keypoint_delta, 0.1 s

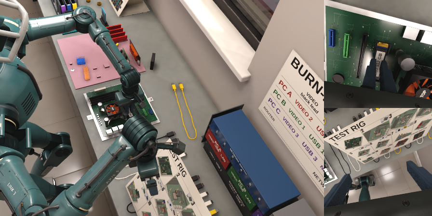R 52 806 382, 17 98 4, 22 0 -98, 110. L -19 1142 821, 1 100 0, -91 1 -42, 9. Base. Camera 1170, 9 80 59, 99 -11 0

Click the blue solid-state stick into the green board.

R502501501500500499499500499 L500515501492500497501501501 B500500500
